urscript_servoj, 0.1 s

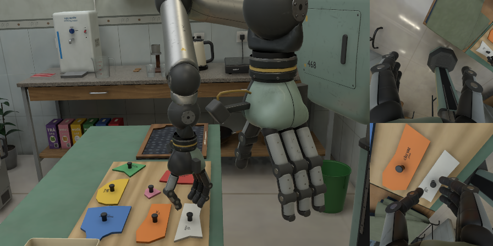R joints 107 16 -129 112 -53 2 -16, 448 -86 70, 1 0 -100, -96 -29 -1, 33, tips 0 -26 145, 23 24 147, 0 24 147, -23 24 147. L joints 147 53 -131 126 -78 29 -108, 422 298 315, 0 0 -100, 14 -99 0, 126, tips 0 76 145, 23 -74 147, 0 -74 147, -23 -74 147. Torso joints 739. Base. Camera 650 734 570, -23 -92 -33, -97 26 -4
servoj([1.8594, 0.2820, -2.2564, 1.9505, -0.9192, 0.0385, -0.2755]) # right
rq_move(189) # right
set_thumb([0.000, -0.026, 0.145]) # right
set_index([0.023, 0.024, 0.147]) # right
set_middle([0.000, 0.024, 0.147]) # right
set_ring([-0.023, 0.024, 0.147]) # right
servoj([2.5621, 0.9300, -2.2916, 2.1949, -1.3684, 0.5058, -1.8931]) # left
rq_move(0) # left
set_thumb([0.000, 0.076, 0.145]) # left
set_index([0.023, -0.074, 0.147]) # left
set_middle([0.000, -0.074, 0.147]) # left
set_ring([-0.023, -0.074, 0.147]) # left
set_torso([0.739])
set_base([0.000, 0.000, 0.0000])

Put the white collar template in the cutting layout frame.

servoj([1.8532, 0.2791, -2.2580, 1.9454, -0.9173, 0.0353, -0.2773]) # right
rq_move(188) # right
set_base([0.000, 0.000, 0.0004])
